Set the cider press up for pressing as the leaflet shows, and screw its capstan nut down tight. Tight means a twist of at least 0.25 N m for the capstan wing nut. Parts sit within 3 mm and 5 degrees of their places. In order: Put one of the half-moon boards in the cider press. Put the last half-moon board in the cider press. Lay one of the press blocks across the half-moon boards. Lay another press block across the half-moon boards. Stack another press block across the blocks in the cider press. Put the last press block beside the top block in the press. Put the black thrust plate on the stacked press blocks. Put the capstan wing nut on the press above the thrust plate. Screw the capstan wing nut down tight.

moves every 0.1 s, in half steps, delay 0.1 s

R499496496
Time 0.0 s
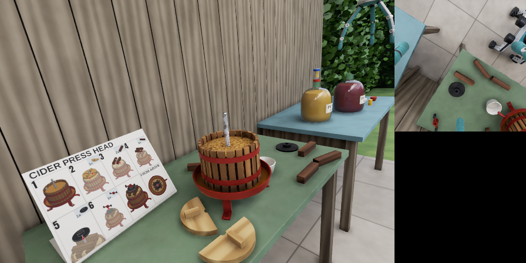C518 R675508486500600500428500431175t500404700i583548700m417548700e739449421

B499504504
B496515515
R495496495 B491529530
B486542543
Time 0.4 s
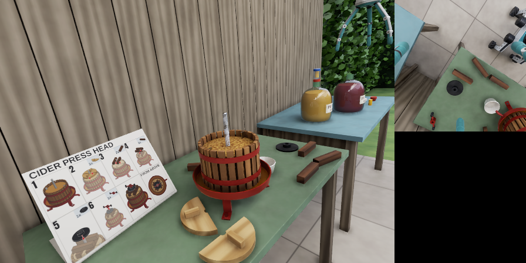C518 R667509485499600499431499428175t500404700i583548700m417548700e731449421

B483551552
B482556557
B482555558
B483551554
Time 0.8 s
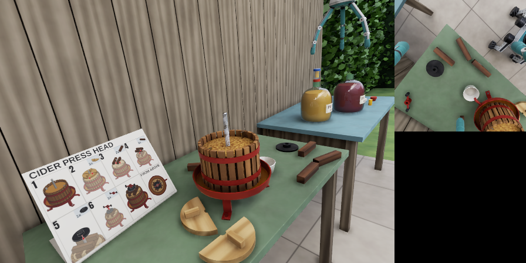C518 R627507464501600500444501417175t500404700i583548700m417548700e704449415

B486542546
B489531535
B493517521
hold
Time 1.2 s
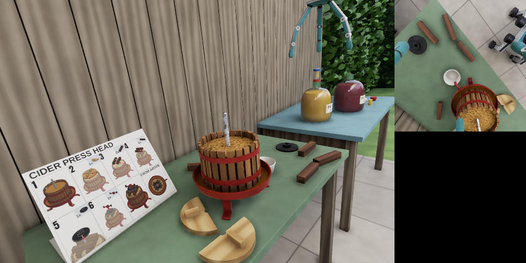C518 R605507449501600500453501412175t500404700i583548700m417548700e687449409

hold
hold
hold
hold
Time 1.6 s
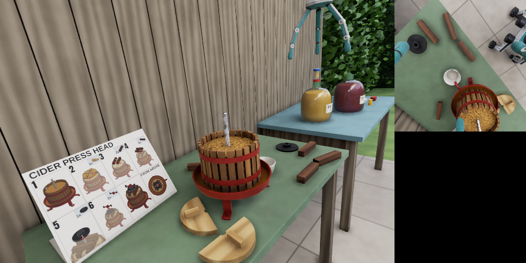C518 R607509453500600499453499412175t500404700i583548700m417548700e688449410

hold
hold
hold
hold
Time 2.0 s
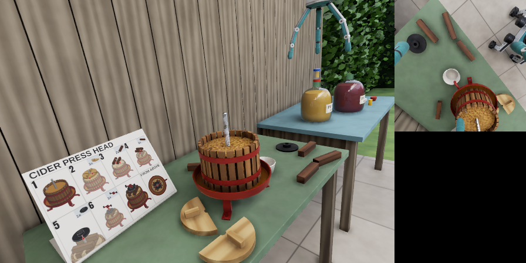C518 R606508450500600500453500412175t500404700i583548700m417548700e687449409

hold
R484510486t500502500i499499500m501499500 B500500500
R461524470502502500500t500507500i494497500m506497500
R431544448502504500500t500512500i490494500m510494500
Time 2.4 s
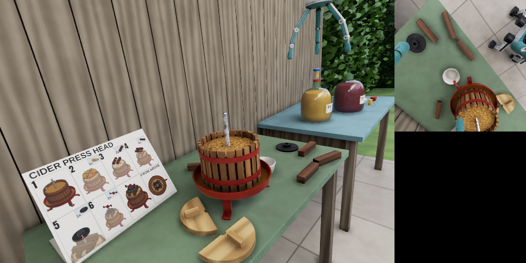C518 R604510449500600500453500412173t500407700i581546700m419546700e686450410

R409558433502506500500t500511500i490495500m510495500
R395568423502508498500t500511500i491495500m509495500
R386574418502508498500t500511500i491495500m509495500
R383576413502508500500t500511500i491494500m509494500
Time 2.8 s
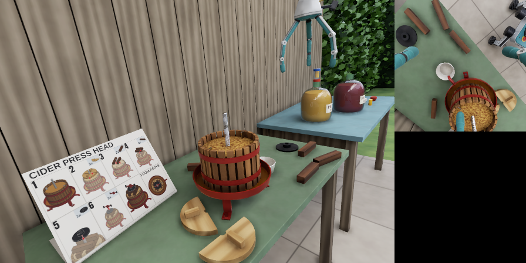C518 R590519439501600501450502414146t500421700i569540700m431540700e680453415

R383576411502508500500t500511500i491494500m509494500
R387576408502508500500t500511500i491494500m509494500
R388578406502508500500t500511500i490495500m510495500
R388578406504508499500t500511500i490495500m510495500e384584532
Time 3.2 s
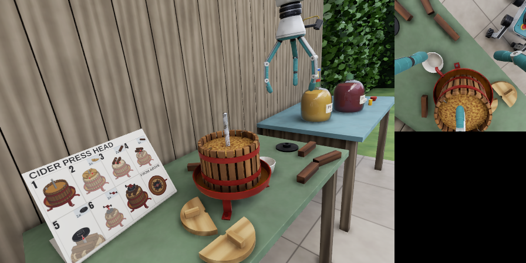C518 R568534422503600503445504416113t500438700i555531700m445531700e657469426

R390578406504508499500t500511500i490495500m510495500
R392578405504508499500t500511500i490494500m510494500
R396580403504508499500t500512500i490494500m510494500
R398584402504510499500t500512500i490494500m510494500
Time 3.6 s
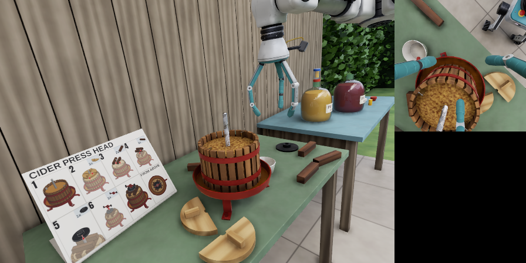C518 R550548406504600504441506419083t500454700i542524700m458524700e634485429

R400586402504512499500t500512500i490494500m510494500
R402590404504512499500t500505500i491495500m509495500
R404592404504514499500t500504500i495497500m505497500
R404594406504516499500t500504499i496498499m504498499
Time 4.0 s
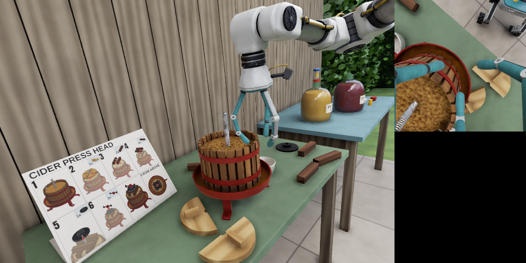C518 R535562392505600506436508423060t500464700i532518700m468518700e617496425

R405596407502518500500t500510498i491494498m509495498
R405600411502518500500t500499500i499500500m501500500
R410604417502518500500t500496501i502501501
R420608425504518499500t500495501m496502501
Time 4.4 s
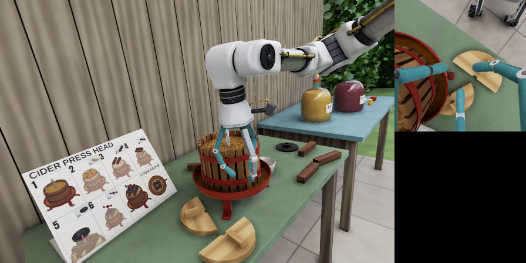C518 R519579376508600506429510430050t500468699i527516699m473516699e598510414

R432608438502516500500
R453594457502512500500e458536448
R474576476e479524467
R488544490
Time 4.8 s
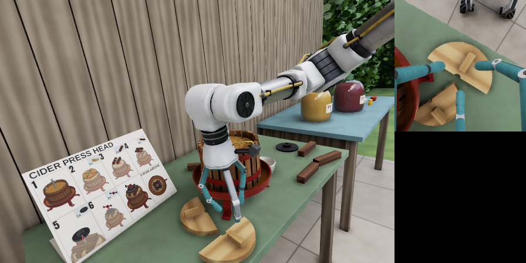C518 R509597366510599507423512437055t500465700i529517700m471517700e585519401

R497520496
hold
R502498498500500502500
R502498498
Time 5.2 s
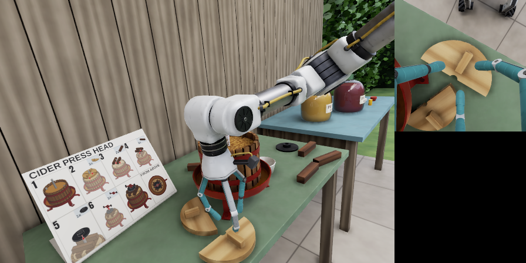C518 R508601366509599507423512438055t500465700i529517700m471517700e584521399

hold
R501508496
R501528494
R503550493
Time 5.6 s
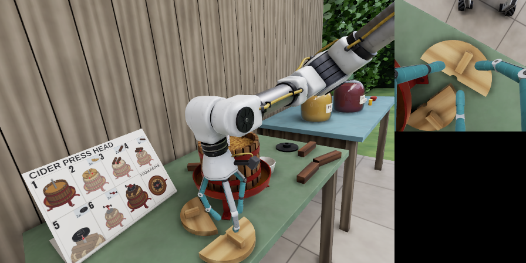C518 R508603365509599507423511438055t500465700i529517700m471517700e584521399

R503568493
R503570495
R501560496
R500542498
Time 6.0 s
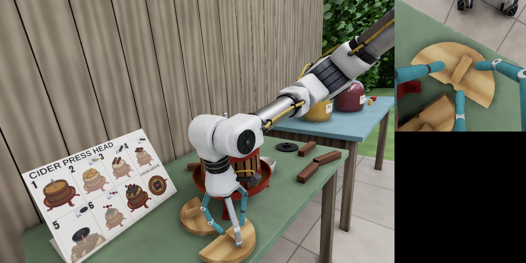C518 R508613365509599507423511438055t500465700i529517700m471517700e585524396

R500522498
hold
R502500498
hold
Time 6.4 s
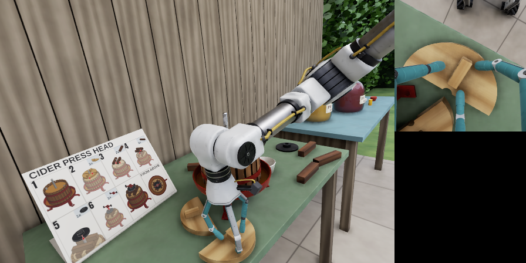C518 R508617365509599507423511438055t500465700i529517700m471517700e585526394

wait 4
R501496496
hold
hold
hold
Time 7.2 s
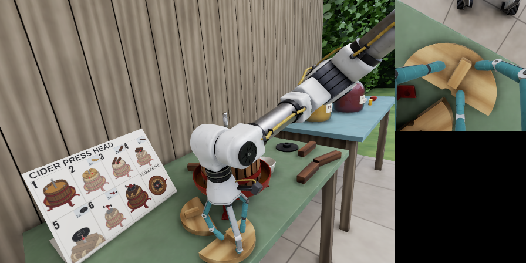C518 R508617365509599507423511438055t500465700i529517700m471517700e585526394

Rt500512500i490494500m510494500
Rt500510501i489494500
Rt500510501i489494500m511494500
Rt500511500i494496500m506496500
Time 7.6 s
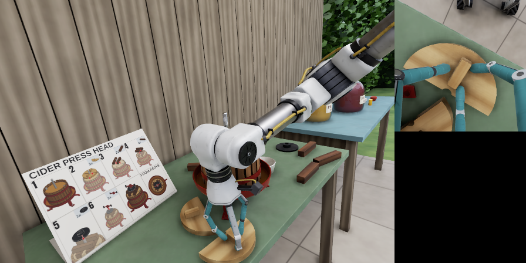C518 R508617365509599507423511438035t500475700i520512700m480512700e585526394

Rt500511499i495497500
Rt500507499
Rt500510498i497497499m503498500
Rt500513497i497495498m504496499
Rt500516496i497493497m506494498
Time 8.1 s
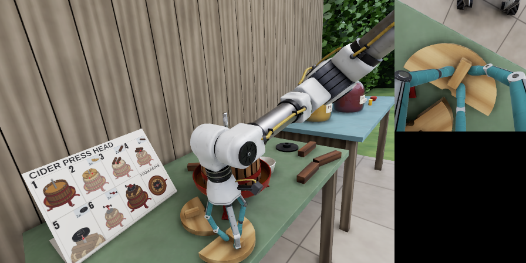C518 R508617365509599507423511438024t500484701i516511700m484511700e585526394

R500498498t500517494i497491496m506492497
Rt500517494i496488496m506489496
Rt500516494i496486496m506486496
hold
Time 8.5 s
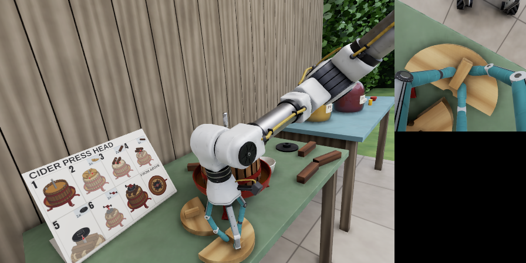C518 R508617365509599507423511438023t500486700i516511699m485512699e585526394

hold
R500486490
R500472484
R497448482
